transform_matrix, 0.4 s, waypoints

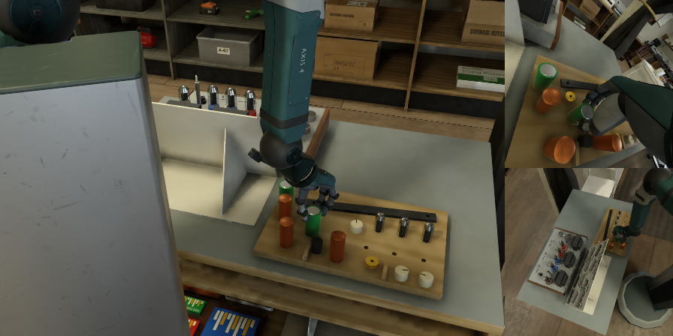R 258 -398 77, -3 6 -100, 42 -91 -7, 29, tips 15 26 124, 24 70 125, 7 70 125. Base. Camera -492 -138 767, 80 -14 -59, -20 -98 -3
matrix: 0.908 0.417 -0.030 0.258 0.418 -0.906 0.061 -0.398 -0.001 -0.068 -0.998 0.077; gripper: 0.029; thumb: 0.015 0.026 0.124; index: 0.024 0.070 0.125; middle: 0.007 0.070 0.125
base: 0.000 0.000 0.000

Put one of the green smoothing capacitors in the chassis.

matrix: 0.865 0.501 -0.036 0.312 0.502 -0.863 0.057 -0.409 -0.002 -0.067 -0.998 0.144; gripper: 0.014; thumb: 0.016 0.037 0.121; index: 0.023 0.064 0.124; middle: 0.007 0.065 0.123
